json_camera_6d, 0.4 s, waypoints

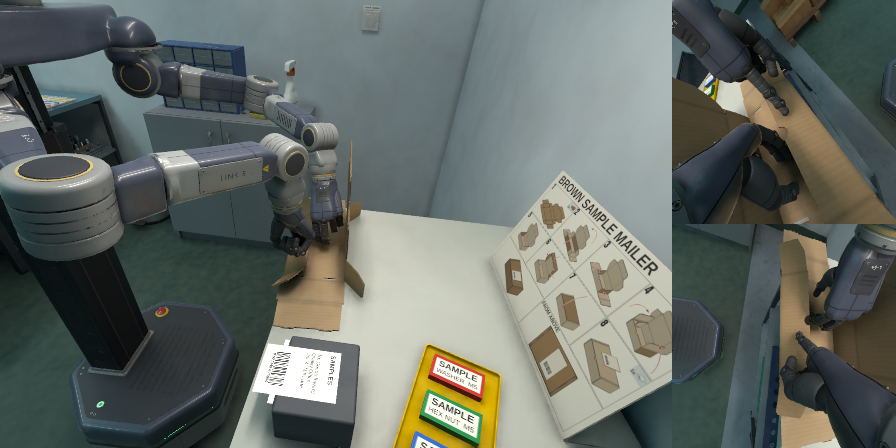R -128 78 692, -38 92 13, 47 7 88, 0, tips 32 83 88, 34 149 88, 5 40 64, -10 38 59, -21 38 54. L -31 19 851, 10 65 75, 0 -75 66, 35, tips 15 -21 124, 24 -70 124, 6 -72 125, -10 -40 66, -21 -39 59. Base. Camera 1319, 6 -83 -56
{"right": {"position": [-0.128, 0.078, 0.692], "rotation": [-0.796, -0.396, 0.457, 0.470, 0.072, 0.880], "gripper": 0.000, "thumb": [0.032, 0.083, 0.088], "index": [0.034, 0.149, 0.088], "middle": [0.005, 0.040, 0.064], "ring": [-0.010, 0.038, 0.059], "little": [-0.021, 0.038, 0.054]}, "left": {"position": [-0.031, 0.019, 0.851], "rotation": [-0.995, 0.070, 0.074, -0.004, -0.753, 0.657], "gripper": 0.035, "thumb": [0.015, -0.021, 0.124], "index": [0.024, -0.070, 0.124], "middle": [0.006, -0.072, 0.125], "ring": [-0.010, -0.040, 0.066], "little": [-0.021, -0.039, 0.059]}, "base": [0.000, 0.000, 0.000]}

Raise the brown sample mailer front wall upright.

{"right": {"position": [-0.122, 0.080, 0.696], "rotation": [-0.795, -0.398, 0.457, 0.470, 0.073, 0.880], "gripper": 0.000, "thumb": [0.032, 0.083, 0.088], "index": [0.020, 0.147, 0.092], "middle": [0.005, 0.040, 0.064], "ring": [-0.010, 0.038, 0.059], "little": [-0.021, 0.038, 0.054]}, "left": {"position": [-0.026, 0.022, 0.855], "rotation": [-0.995, 0.065, 0.070, -0.003, -0.749, 0.663], "gripper": 0.050, "thumb": [0.015, -0.021, 0.124], "index": [0.031, -0.099, 0.124], "middle": [0.006, -0.072, 0.125], "ring": [-0.010, -0.040, 0.066], "little": [-0.022, -0.038, 0.059]}, "base": [0.000, 0.000, 0.002]}
